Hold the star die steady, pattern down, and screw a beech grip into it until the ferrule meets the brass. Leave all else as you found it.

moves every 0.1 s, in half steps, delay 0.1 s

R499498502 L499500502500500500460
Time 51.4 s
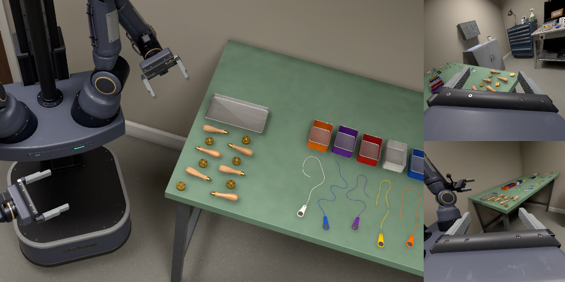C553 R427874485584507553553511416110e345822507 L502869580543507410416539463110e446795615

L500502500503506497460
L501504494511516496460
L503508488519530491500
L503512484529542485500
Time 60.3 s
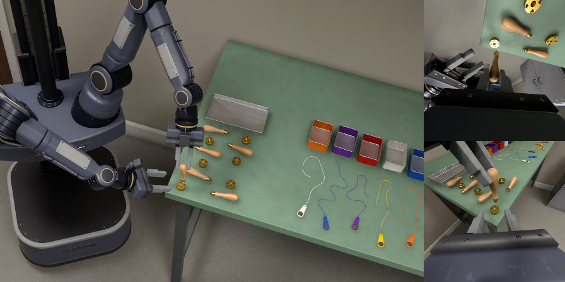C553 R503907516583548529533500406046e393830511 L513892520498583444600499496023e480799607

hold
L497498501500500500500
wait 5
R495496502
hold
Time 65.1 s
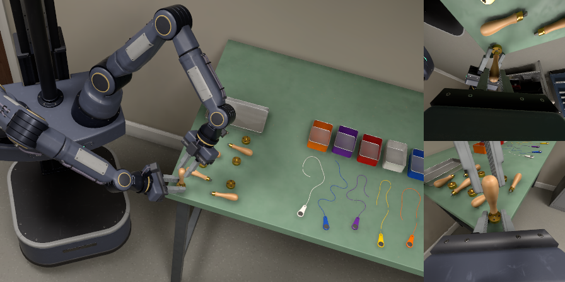C553 R515917520584547528532500405029e404841512 L514899520454583468562504422023e500809593

hold
L497498501
L497494501
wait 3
L496496500500500500513
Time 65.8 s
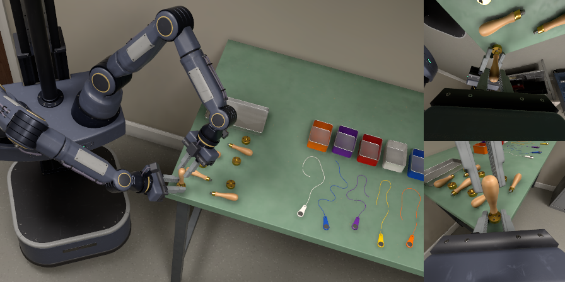C553 R515916520584547528532500405029e404841512 L514899520454583469561504421023e501810593

L497498501
hold
L497498503502500496500
L497498503515496483500
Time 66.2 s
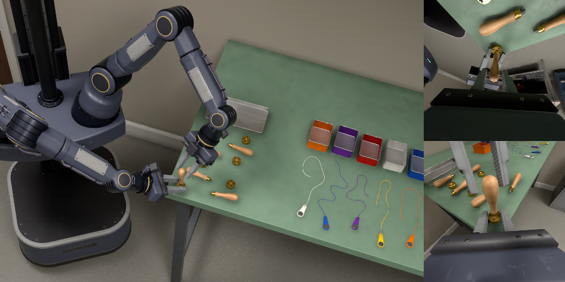C553 R515917520584547528532500405029e404841512 L513899520454583469561504421036e500810593

L497498501528490469500
L496498500537478462500
L497500501540464461500
L497502501540444461500
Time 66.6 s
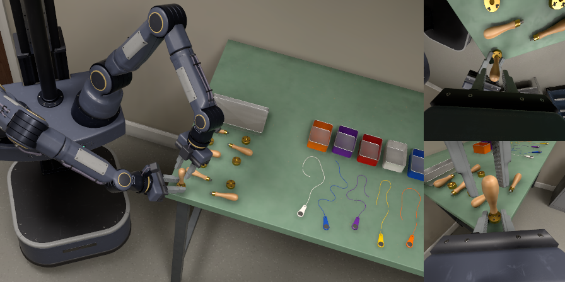C553 R515917520584547528532500405029e404841512 L513899520476596483570505429036e495807592

L497502501536428464500
L497500501526410477500
L497500501513396491500
L499498502503392499500
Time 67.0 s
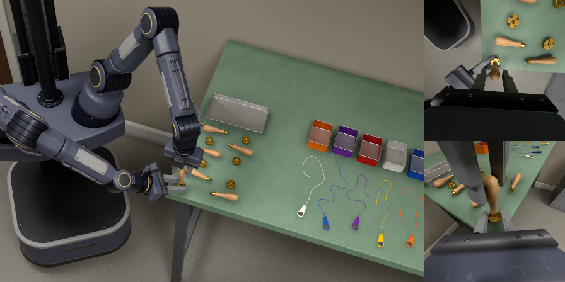C553 R515917520584547528532500405029e404841512 L513900520500600500597500477036e490805586

L497498501500394500500
L497498501498392499500
L497498501498392499500
L497498501500390500500
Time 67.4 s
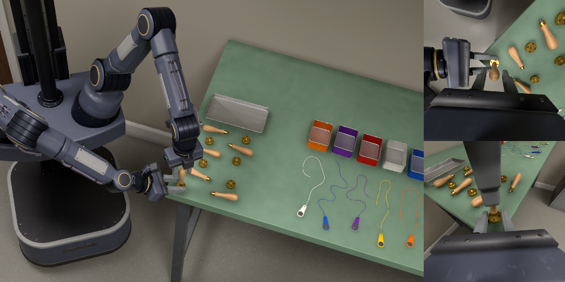C553 R515917520584547528532500405029e404841512 L513900520500600500586500550036e488804585

L497498501500392500500
L497498501500392500500
L497498501500392500500
L497498501500394500500
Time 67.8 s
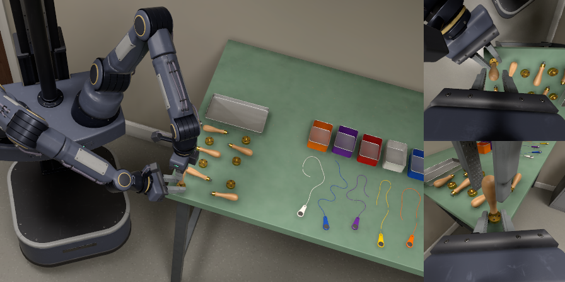C553 R515917520584547528532500405029e404841512 L513900520500600500527500596036e486803583

L497498501500392500500
L497498501498390499500
L497498501498392499500
L497498501500392500500
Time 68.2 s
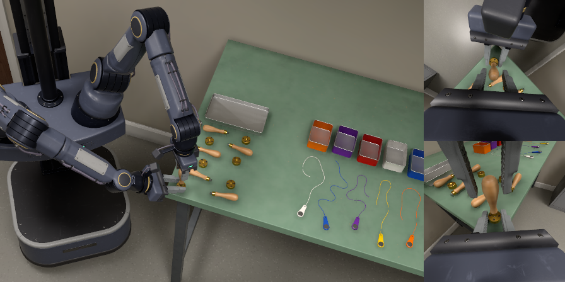C553 R515917520584547528532500405029e404841512 L513900520500600500453500588036e484802582

L497498501500392500500
L497498501500392500500
L499498502500392500500
L499498502500394500500
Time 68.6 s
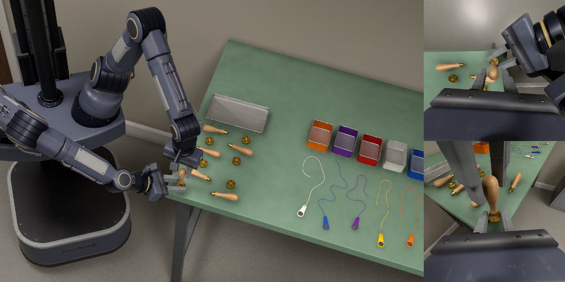C553 R515917520584547528532500405029e404841512 L513900520500600500405500530036e481802580

L497498501500400500500
L497498501500434500500
L497498501500474500500
hold
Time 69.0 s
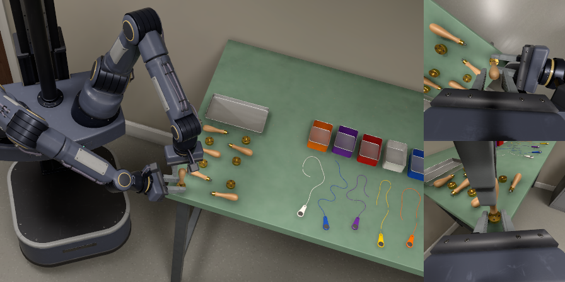C553 R515917520584547528532500405029e404841512 L513900520499600500403499474036e478801578

hold
L497498501499500497465
hold
L497498501500500500500
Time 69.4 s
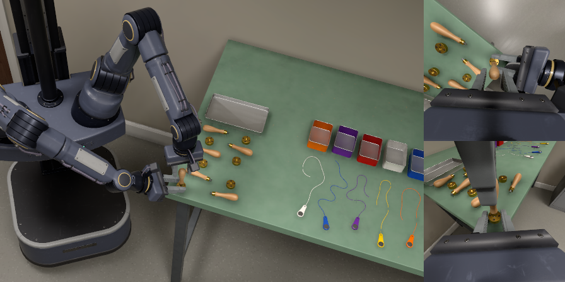C553 R515917520584547528532500405029e404841512 L513900520500600500404500473036e478801578

hold
hold
hold
L497500501500508500500
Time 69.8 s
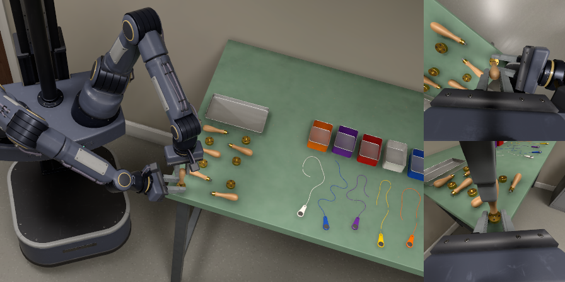C553 R515917520584547528532500405029e404841512 L513900520500600500404500473022e478801578

L497500501500548500500
L497500501500590500500
L497500501500612500500
L497500501500618500500
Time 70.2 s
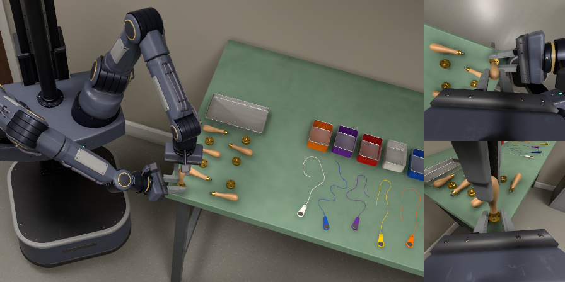C553 R515917520584547528532499405029e404841512 L513900520500600500401500514022e479801579

L497500501500620500500
L497500501499618502500
L495500502499620502500
L495500502499618502500
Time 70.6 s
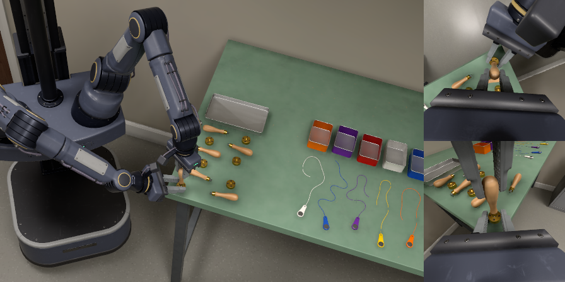C553 R515917520584547528532499405029e404841512 L513900520500600500444500583022e482802581

L495500502500618500500
L497500503500616500500
L497500503499618502500
L497500503499618502500
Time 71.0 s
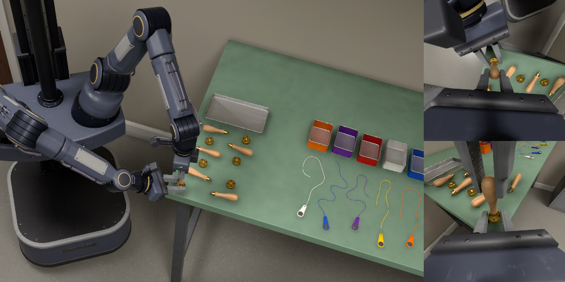C553 R515917520584547528532499405029e404841512 L513900520501600500524500597022e485803583

L495500502499618502500
L495500502500616500500
L495500502499618502500
L495500502501616503500
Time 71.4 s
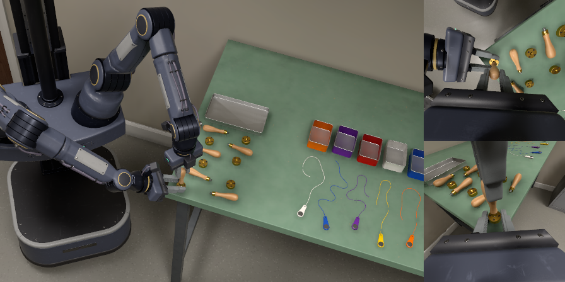C553 R515917520584547528532499405029e404841512 L513900520501600500588499548022e487803584

L495500502501620503500
L494500504501618503500
L496500505501616503500
L496500505501616503500
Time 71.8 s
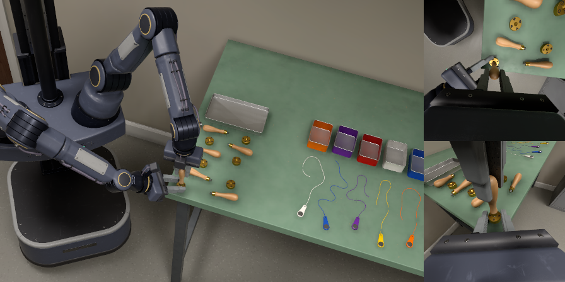C553 R515917520584547528532500405029e404841512 L513900520501600500594499466022e489804585

L497500503501616503500
L497500503502618501500
L497500503502618501500
L497500503502616501500e520510505
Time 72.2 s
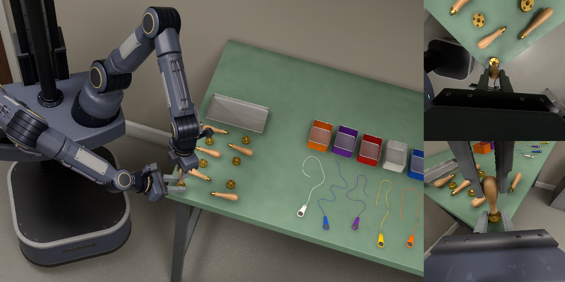C553 R515917520584547529532500405029e404841512 L513900520501600499538499408022e491805587

L497500503502616501500
L498500504502620501500
L498500504503620499500
L499500502501612498500
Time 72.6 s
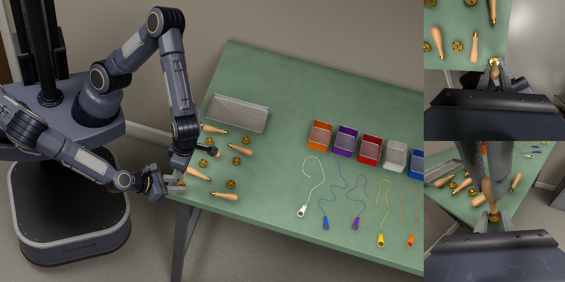C553 R515917520584547529532500405029e404841512 L513900520500600499458499409022e495807588

L499500502501572498500
L497500501500528500500
hold
hold
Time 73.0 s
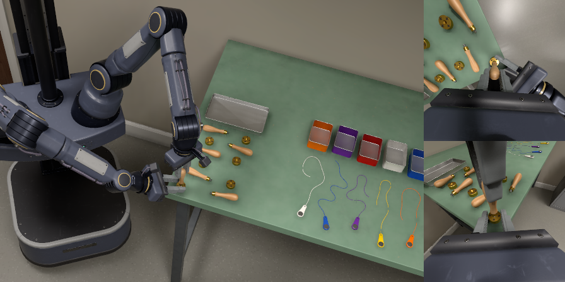C553 R515917520584547528532500405029e404841512 L513900520500600499424499435022e496807589

L497500501500500500511
hold
hold
hold
L497498501500492500500
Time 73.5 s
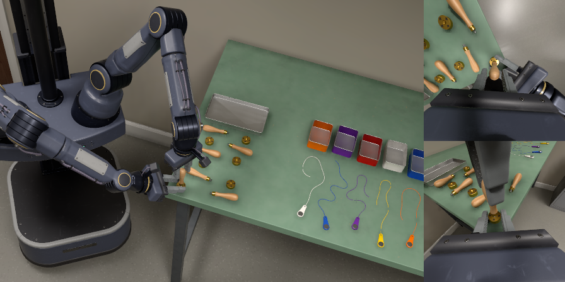C553 R515917520584547528532500405029e404841512 L513900520500600500424499435033e496807589

L497498501500454500500
L500498500500410500500
L500498500500386500500
L498496499500384500500
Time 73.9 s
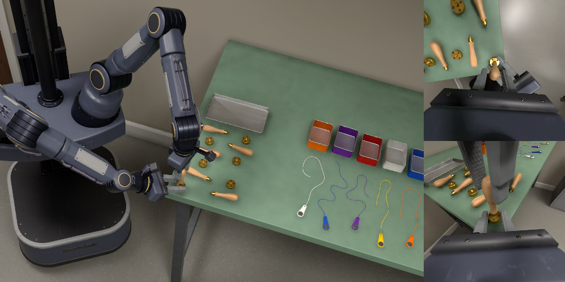C553 R515917520584547528532500405029e404841512 L513900520500600500457499410033e495807588

L497496501501386498500
L497498501500382500500
L497498501500384500500
L499498502500382500500
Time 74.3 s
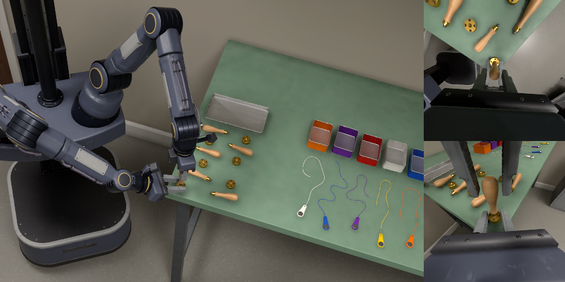C553 R515917520584547528532500405029e404841512 L513900520500600500537500407033e493806587

L497498501500382500500
L497498501500384500500
L497498501500384500500
L497498501500384500500
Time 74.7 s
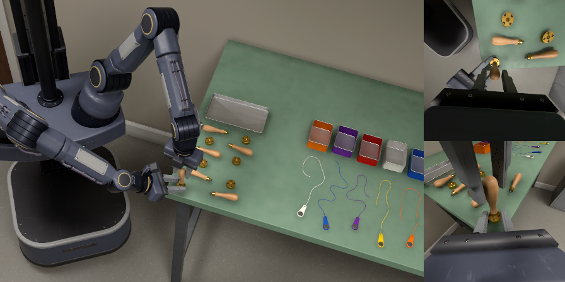C553 R515917520584547528532500405029e404841512 L513900520500600500594500465033e491805586

L499498502500384500500
L499498502500384500500
L497498501500382500500
L497498501500382500500
